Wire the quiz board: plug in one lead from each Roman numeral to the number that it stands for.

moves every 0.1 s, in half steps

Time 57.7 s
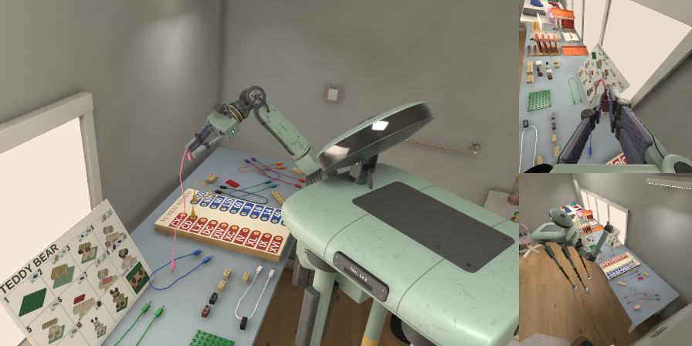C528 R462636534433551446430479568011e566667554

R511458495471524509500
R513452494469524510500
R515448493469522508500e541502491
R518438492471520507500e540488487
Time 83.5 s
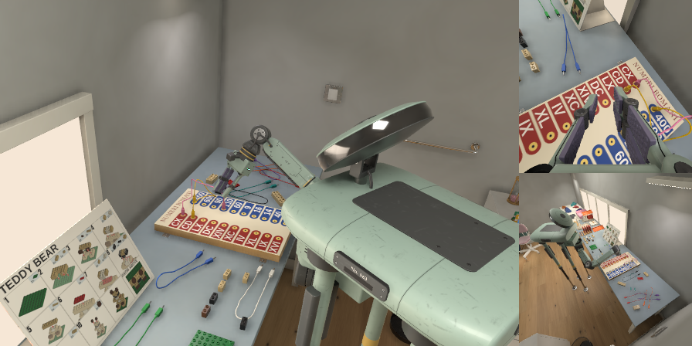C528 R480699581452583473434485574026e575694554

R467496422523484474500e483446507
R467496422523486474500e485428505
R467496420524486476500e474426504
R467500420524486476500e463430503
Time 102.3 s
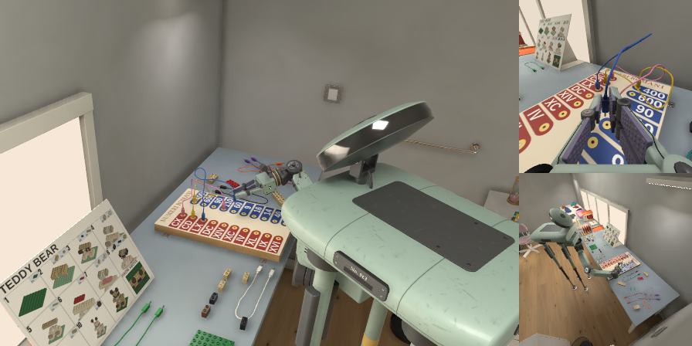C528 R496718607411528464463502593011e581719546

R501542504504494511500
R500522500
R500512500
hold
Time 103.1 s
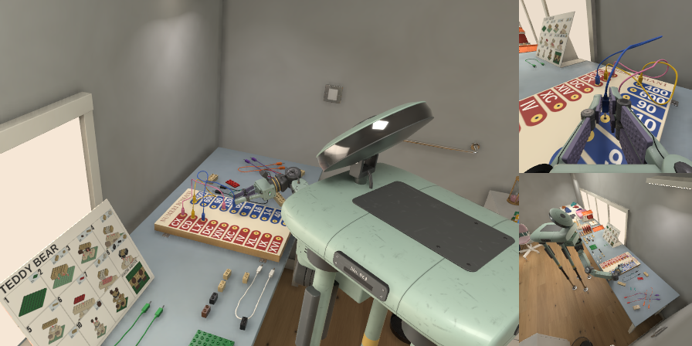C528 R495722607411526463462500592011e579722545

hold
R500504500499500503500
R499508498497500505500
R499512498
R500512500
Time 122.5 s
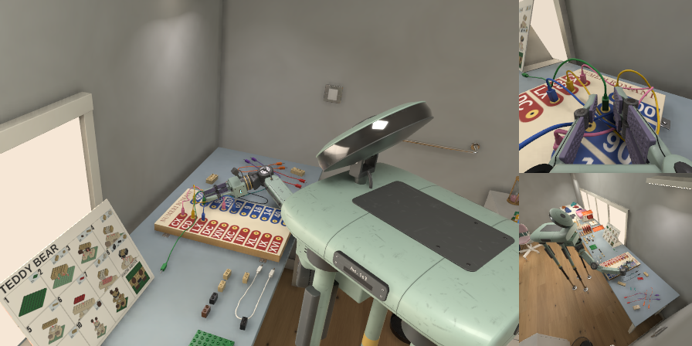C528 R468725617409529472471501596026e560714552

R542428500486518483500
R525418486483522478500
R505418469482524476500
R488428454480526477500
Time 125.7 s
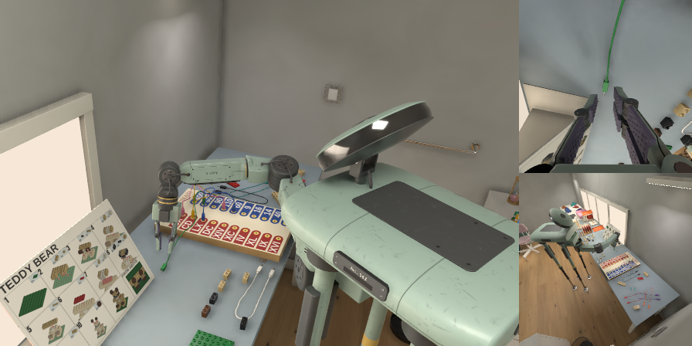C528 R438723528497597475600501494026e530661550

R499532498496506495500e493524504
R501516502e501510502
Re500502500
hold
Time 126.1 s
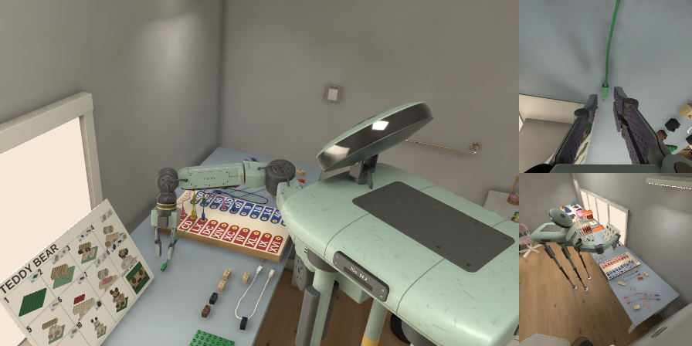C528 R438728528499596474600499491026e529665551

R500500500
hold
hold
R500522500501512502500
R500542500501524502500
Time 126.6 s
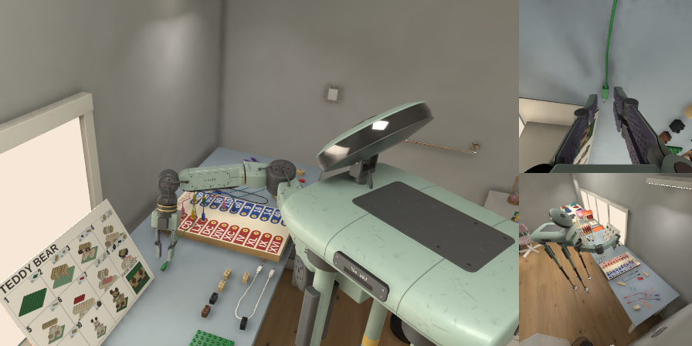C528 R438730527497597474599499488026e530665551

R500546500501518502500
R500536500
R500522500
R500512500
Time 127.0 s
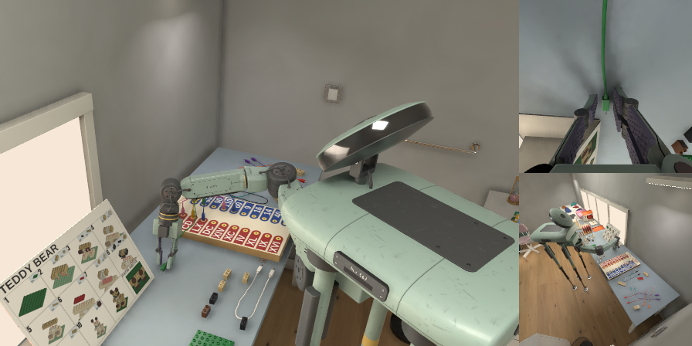C528 R438738528495597475598500480026e531668552

hold
hold
R500502500500500500474
hold
hold
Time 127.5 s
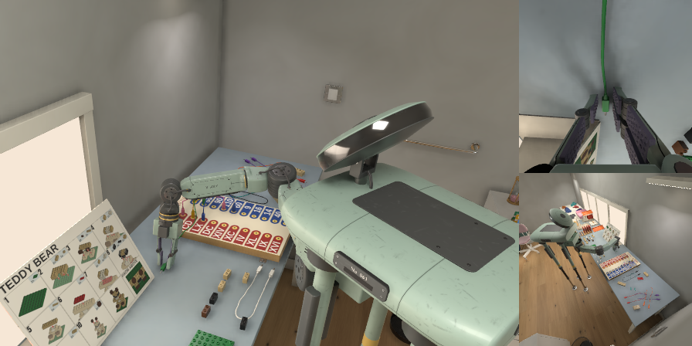C528 R439738528495597475598500480021e531668552

hold
hold
hold
hold
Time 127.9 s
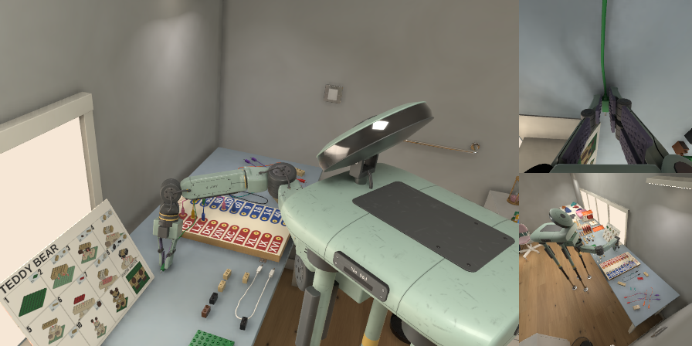C528 R438738528495597475598500480011e531668552

hold
R499492498
R499480498
R501460502508500500500
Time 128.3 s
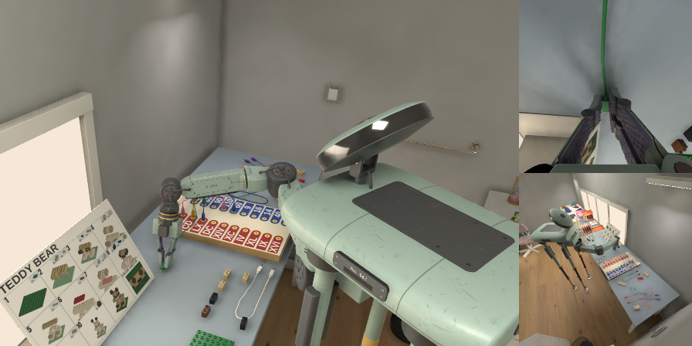C528 R438737527495597475598500480011e531667552

R504440505518498498500
R509422510529496497500
R514416519535496498500e503450484
R522412531539496496500e509480495
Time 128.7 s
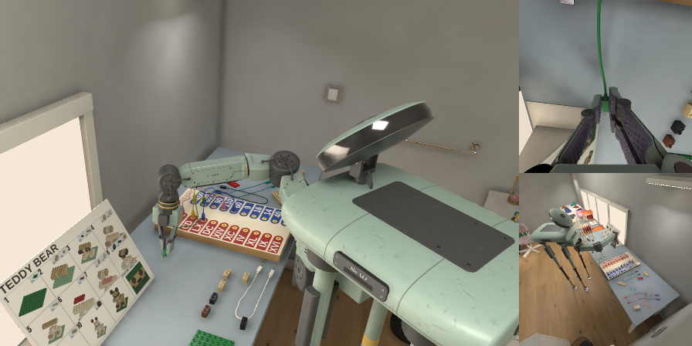C528 R440723529496599490598502482011e532655549

R530414543539496496500e513492500
R536416554541496496500e522472495
R539426559541496496500e525470494
R540442561541494496500e529478497
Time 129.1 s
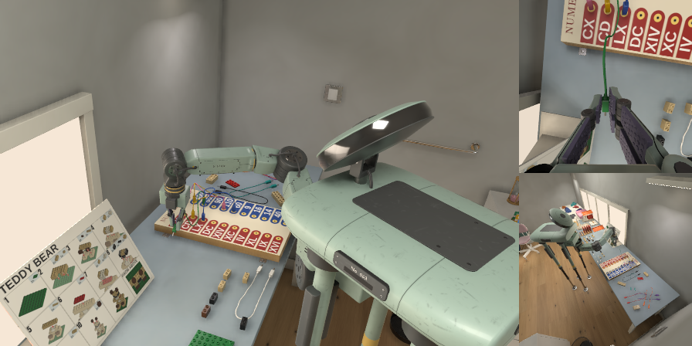C528 R447704540498598522599505487011e536651548

R541464565541494496500e534478496
R541480563541496496500e536474493
R541494565541496496500e537494503
R541500563539496496500e537508510
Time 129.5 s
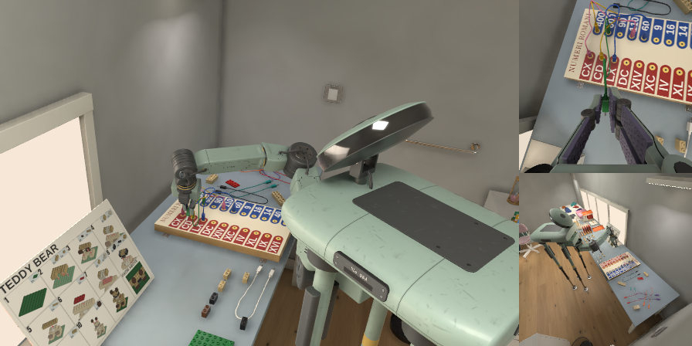C528 R456698553499587549600506492011e543647548

R541506565539496498500e539502505
R541506563539496498500e539492498
R542506562541494496500e537508505
R539510559539494496500e535522510
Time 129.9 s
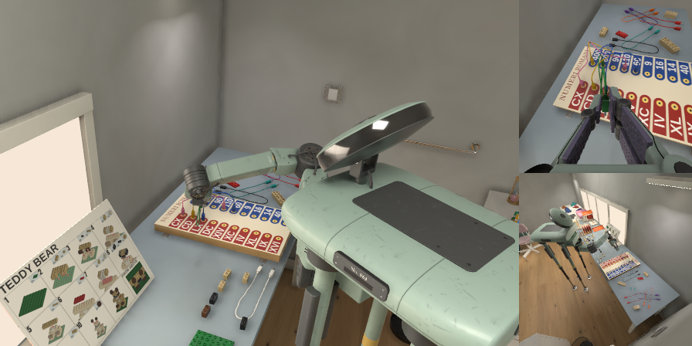C528 R465699567498569572600505498011e552648549

R536522556539496498500e527516506
R532538549539496498500
R525556538541496496500
R519572528539496496500
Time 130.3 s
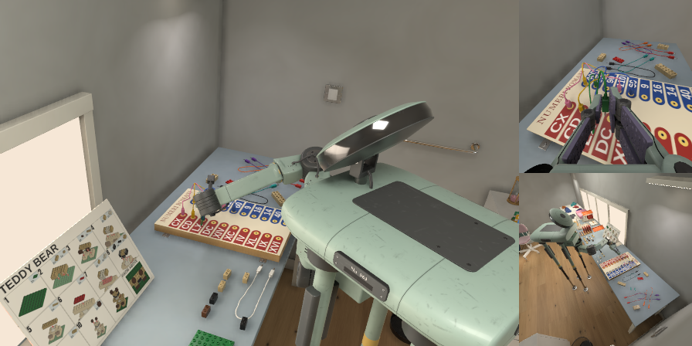C528 R472707577497546589600503502011e555651550

R512578517537496497500e452524509
R507564508527496500500e454522506
R501544502515498500500
R500530500506500498500
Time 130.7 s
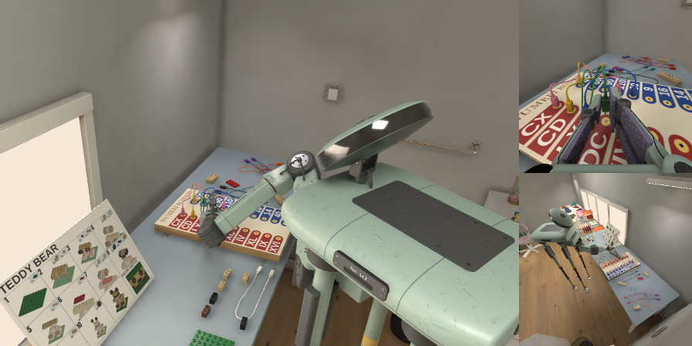C528 R473720580495527596600501505011e547657552

R500516500502500499500
hold
hold
R500500500
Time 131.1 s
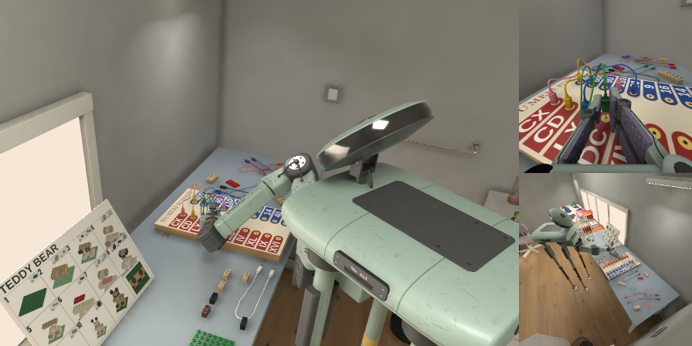C528 R473722580495526596600500505011e546658552

hold
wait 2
R500502500496500499500
R500504500
R500508500
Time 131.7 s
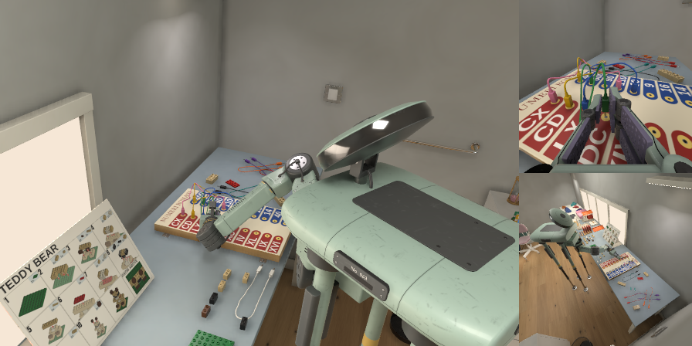C528 R473723580495528596600500505011e547658552

R500512500
R500512500
R500512500498500501500
R500514500
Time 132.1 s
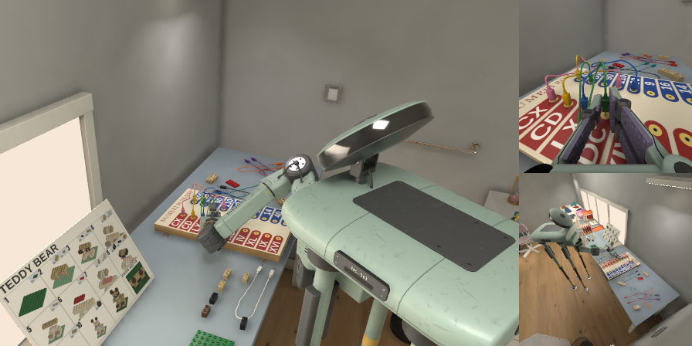C528 R474725580496528596600500504011e546660553

R498516501
R498514501496500499500
R498516501
R498516501496498501500
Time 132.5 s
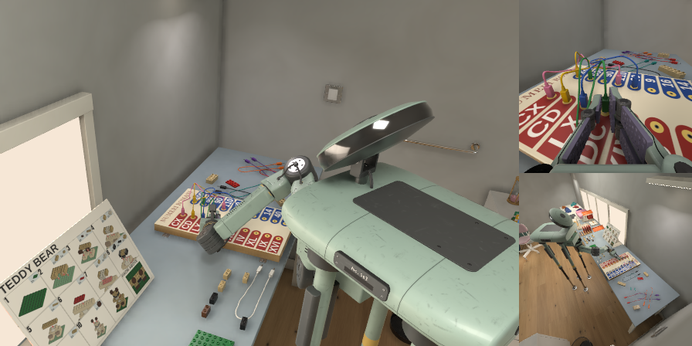C528 R474727580496529596600500504011e546661553

R498520501494498500500
R498522501
R498524501494500500500
R498524501494500500500
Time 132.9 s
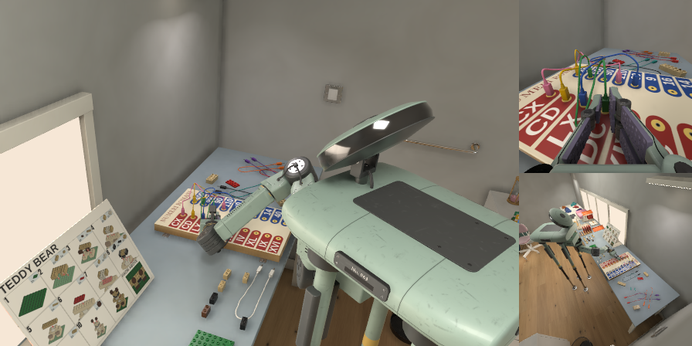C528 R474728580496529596600500504011e546662553

R498530501492500500500
R499534503489498499500
R499540503487498500500
R499504503500500500500
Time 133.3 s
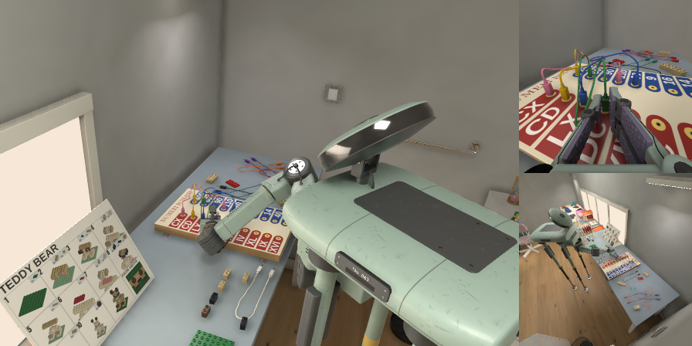C528 R474728580496529596600501504011e546663554

R498504501497500499500
hold
hold
hold
hold
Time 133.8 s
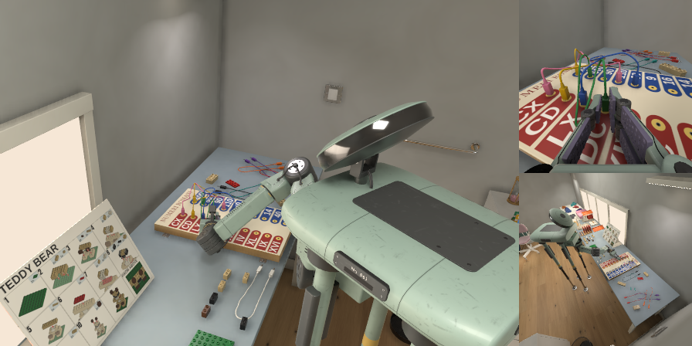C528 R474728580496530595600500504011e546663554

R498504501496498501500
hold
hold
R500500500500500500500
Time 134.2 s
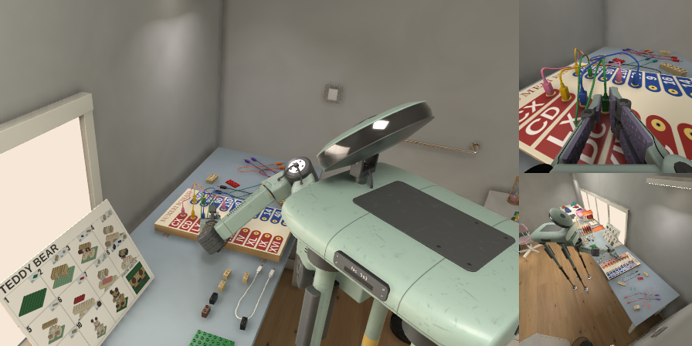C528 R474728580496530595600500505011e546662553

hold
hold
hold
R500500500500500500515
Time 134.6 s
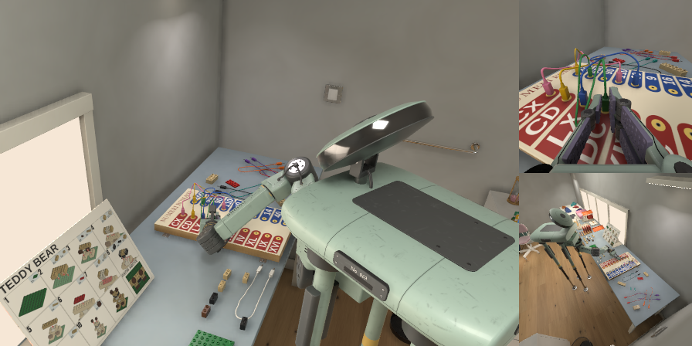C528 R474728580496530595600500504011e546662553

hold
hold
hold
hold
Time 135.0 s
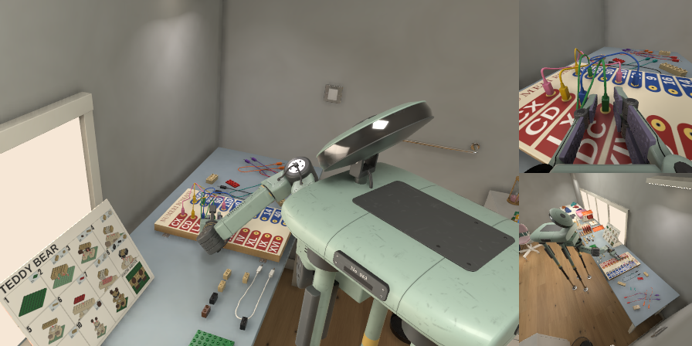C528 R474728580496530595600500504026e546662553

R499490490498500501500
R500474475
R501446458
R503424449
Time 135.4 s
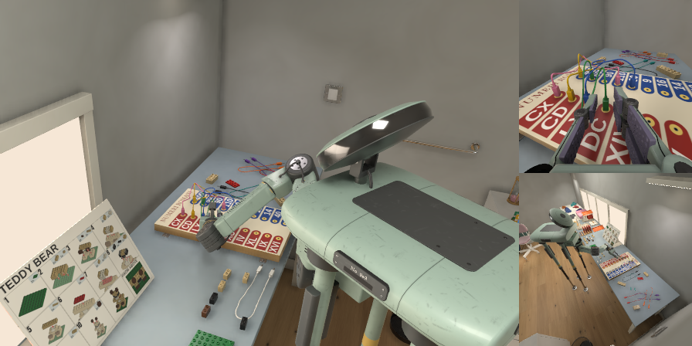C528 R474720574495531595600500505026e547659553

R503410457
R501410477
R501424489
R499446498e514464485
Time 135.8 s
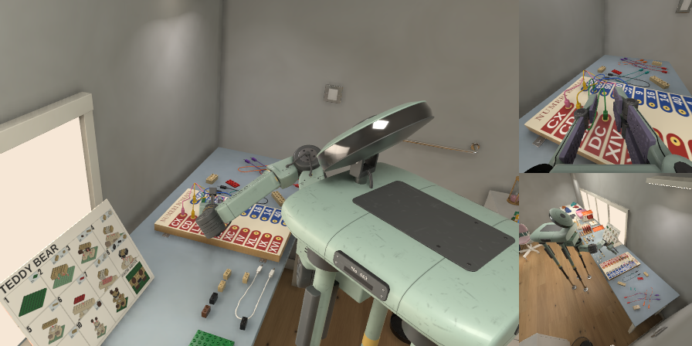C528 R474703569495531595600500505026e550650549

R498472501
R501490502
hold
hold
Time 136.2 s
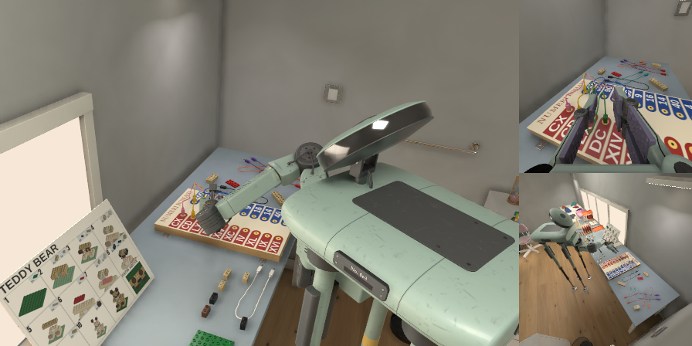C528 R474701569496531595600500504026e551647548

hold
B500499500
B501497500
R500500500 B502493500
B503490500
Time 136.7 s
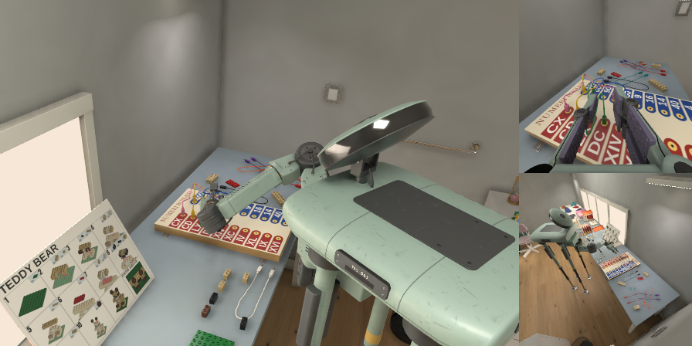C528 R475701570496531595600500504026e552647549

B504487500
B506485500
B507482500
B507479500
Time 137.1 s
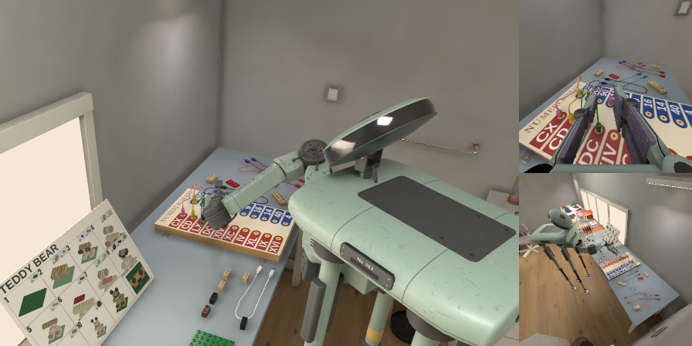C528 R479701577496531595600500504026e556647555

B507476500
B508473500
B510471500
B511469500
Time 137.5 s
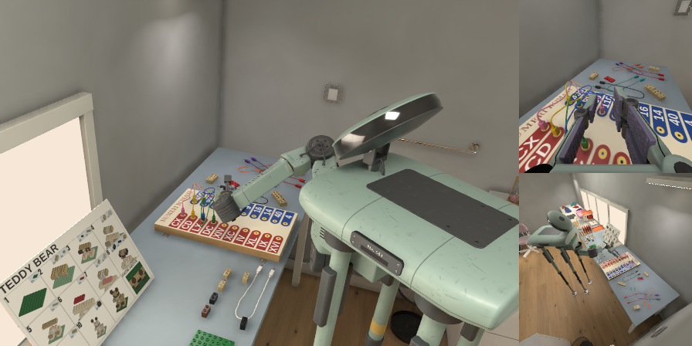C528 R486701587496531595600500504026e562647564

B511467500
B511464500
B512462500
B513461500
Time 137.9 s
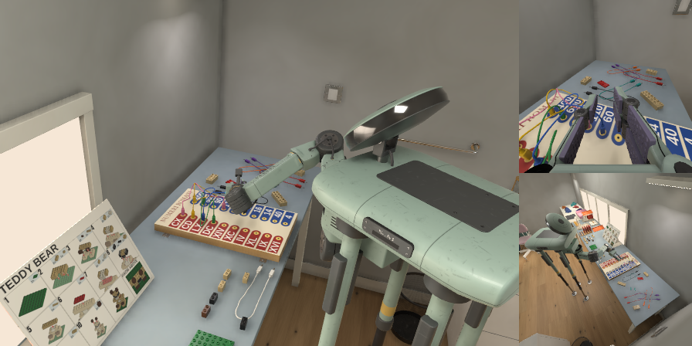C528 R495701600496531595600500504026e571647577

B514459501
B514458501
B514457500
B514456500
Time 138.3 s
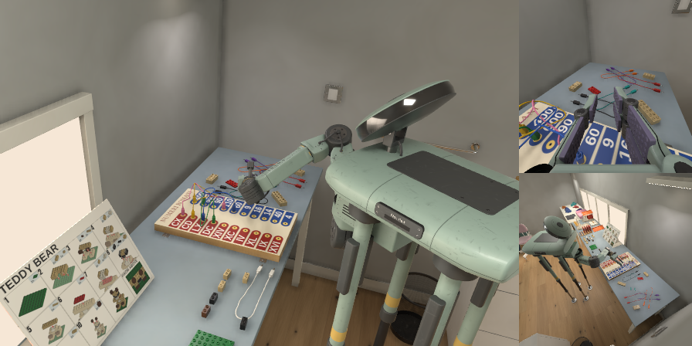C528 R505701616496531595600500505026e581647593

B515454500
B515454500
B515454500
B516453500
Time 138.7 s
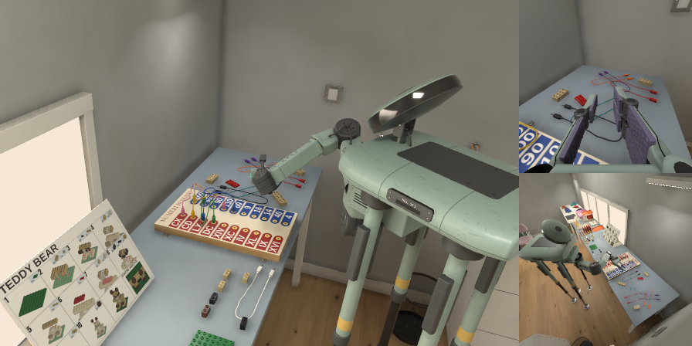C528 R516701632495531595600500505026e592647610

B516453500
B516453500
B515453500
B515453500
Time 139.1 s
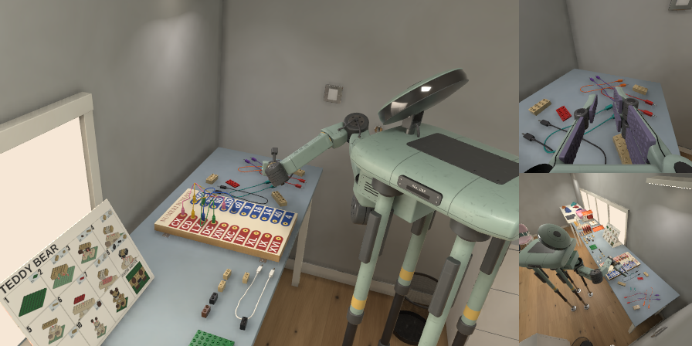C528 R528701650496531595600500505026e604647627

B515454500
B515455501
B514457501
B514458500
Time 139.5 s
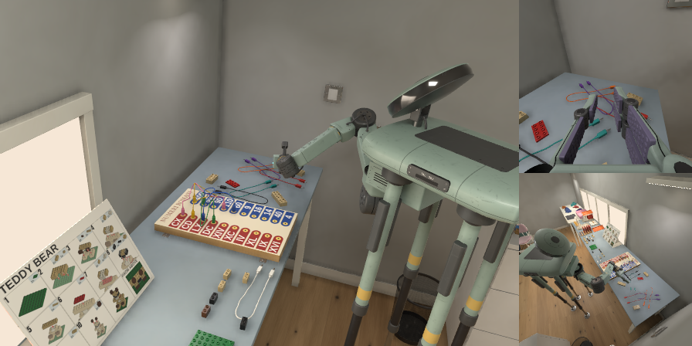C528 R539701666495531595600500505026e615647644

B513459500
B513461500
B512463500
B512465500
